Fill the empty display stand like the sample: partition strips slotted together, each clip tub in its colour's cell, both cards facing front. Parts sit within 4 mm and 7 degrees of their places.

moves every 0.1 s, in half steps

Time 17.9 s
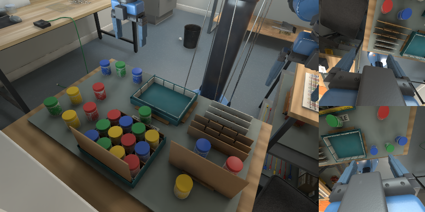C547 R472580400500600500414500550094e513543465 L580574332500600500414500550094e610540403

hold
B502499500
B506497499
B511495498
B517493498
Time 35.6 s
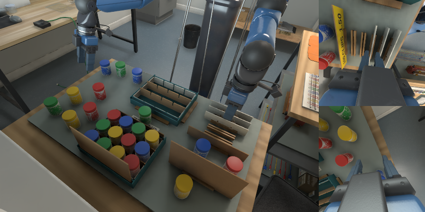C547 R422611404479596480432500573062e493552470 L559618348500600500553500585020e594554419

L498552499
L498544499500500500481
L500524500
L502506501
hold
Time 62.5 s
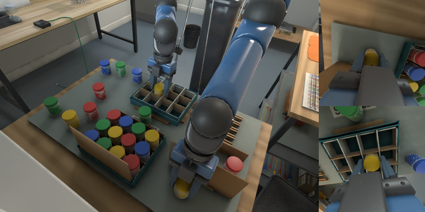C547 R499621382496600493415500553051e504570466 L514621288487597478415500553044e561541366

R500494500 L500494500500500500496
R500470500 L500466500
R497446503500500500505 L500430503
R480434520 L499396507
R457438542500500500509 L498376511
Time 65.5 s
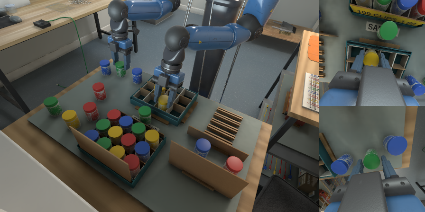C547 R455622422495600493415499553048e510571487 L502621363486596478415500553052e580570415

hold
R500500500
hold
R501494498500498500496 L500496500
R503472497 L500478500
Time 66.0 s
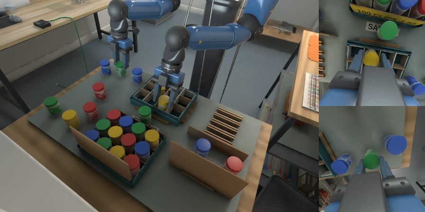C547 R455622422495600493415499553043e510571487 L502620363486596478415500553052e580570415

R507444492499496502500 L497460497500502500506
R521420479497486503500 L481454486497514503500
R537412461496472502500 L464458474492530506511
R554428444496460502500 L451474465489540509500
R569452430499452502500 L443490458489544509500
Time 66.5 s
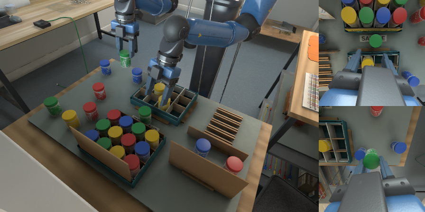C547 R465601412495599489405498531043e506572484 L494610357476594477430500571063e576568412

R579476423500446500500 L446498461491542511500
R583494418500442500500 L452500466492538512500
R581502422500444500500 L464506477495530509500
R573506431501450498500 L476510485496520505500
R551520454503464497500 L488508492497510503500
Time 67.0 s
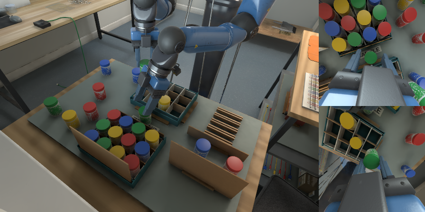C547 R486601392500599489402498482043e503571473 L483612349463591480453500588063e571566407

R525530477505482497500
R509522492504494498500
R501508498501498498500
hold
hold
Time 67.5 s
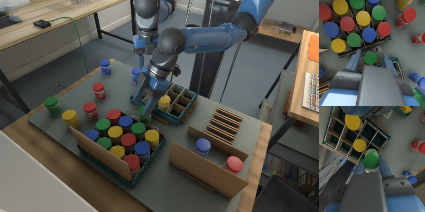C547 R488605391502600492403500477043e502571470 L483612349463591480453500588063e571566406

R500520500 L502512501
R500542500 L503524503
R500550500 L502528501
R500548500 L500526500
R502548501 L500526500
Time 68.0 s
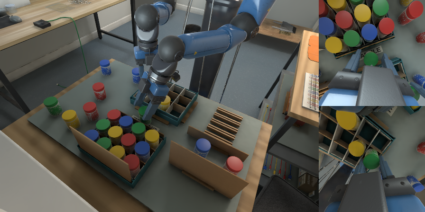C547 R488616390502600492403500477043e503571472 L483619350463591480453500588063e571566407

R502544501499500502510 L502522501500500500478
R500526500499500502508 L500510500
hold
L500500500
hold
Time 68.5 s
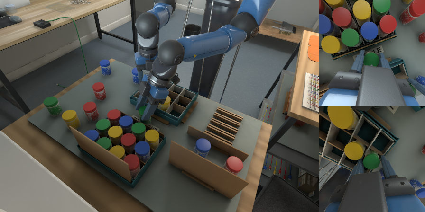C547 R488621391501600491403499477051e503571473 L483621350463591480453500588043e571566407

hold
R500494500 L500498500500500500496
R500470500 L500484500
R494444498500502500504 L500466500
R469438478496510499500 L500448503
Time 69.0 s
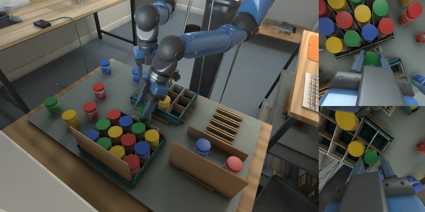C547 R487613390501600491402499479052e503571472 L484616350463591480453500588043e571566407

R440450456494522498508 L503436508500502500500
R418472439491530498500 L507438528500510500500
R403492431489532501503 L512446547500516500500
R400500429489534501500 L517458560500520500500
R400500429489536501500 L518468567500524500500
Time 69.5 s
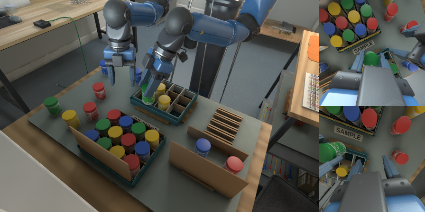C547 R465608374499598483400500504062e495568456 L486602359461590484463500593043e575568410

R400498429487536502500 L518486564500522500500
R399500430488534505500 L515502553500518500500
R398500429488534505500 L508514534500512500500
R398500429488534505500 L504520517501506498500
R402502430489534506500
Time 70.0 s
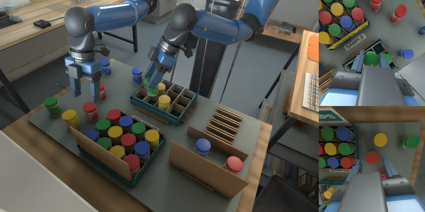C547 R435608352488596473408500540062e482558439 L489603371459591490476500597043e580570415

R411506438490532505500 L502504501
R436516457493522505500
R464524477495512503500
R488518489497506503500
hold
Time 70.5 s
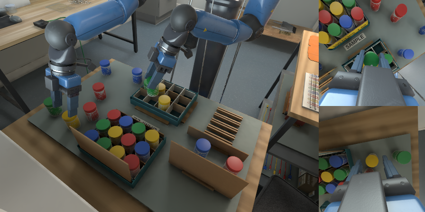C547 R423612343482594471415500553062e474548429 L489603371459591490476500597043e581570415

hold
hold
R503514500 L500522500500502500500
R503526500 L499544502
R503530500498500499500 L499550502
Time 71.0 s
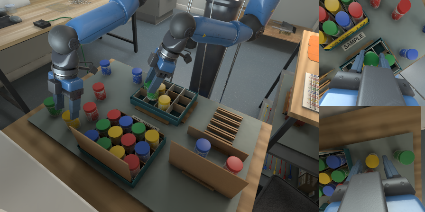C547 R423616343482594471415500553062e474548429 L489610371459591490477500597043e581570416

R500528500 L500548500500500503500
R499526502 L500548500
R500520500500500500478 L500544500500500500510
R502510501 L502526501500500500508
hold
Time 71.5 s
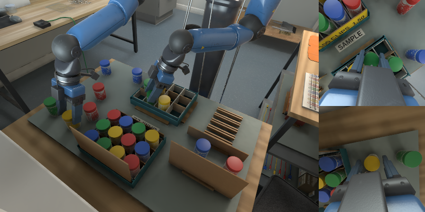C547 R423621344482594471415500553062e473547428 L489620371458590491477500597050e583570416

R500500500
hold
hold
R500494500 L500496500
R500468500500500500496 L500474500
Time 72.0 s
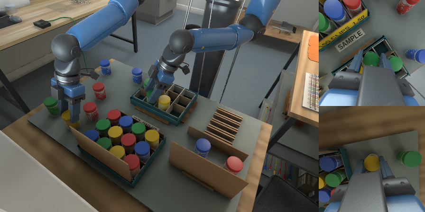C547 R423620343482594471415500553044e473547428 L489619371459591491477500597051e583570417

R503438500 L503450497500500500503
R512408505 L517438483498492499500
R528398511 L538438466500484497506
R564424521 L557462447501476496500
R597458532 L573488431501468496503
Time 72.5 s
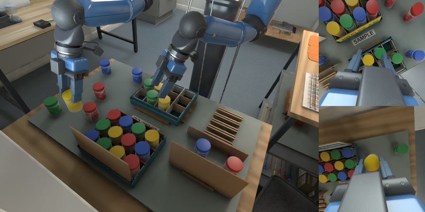C547 R430600346482594471415500553044e479553433 L497606364461591486466500594057e584570416

R613482538 L582500425503466497500
R617492539 L581502422503466497500
R617500539 L580504424502466494500
R617502539500498500500 L579504425502464494500
R617502539 L579504425501464496500
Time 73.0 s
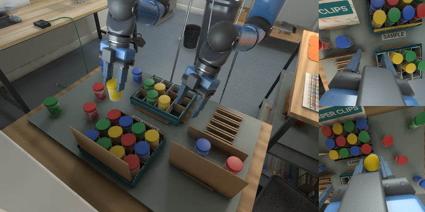C547 R465597358481594470415500552044e495565447 L521607341472593477435499576060e588571415

R617502539 L580504427501466496503
R617502539 L580502427504466495500
R617502539 L582502425504464495500
R617502539 L582504425503464497500
R617502539 L579504428503466497500
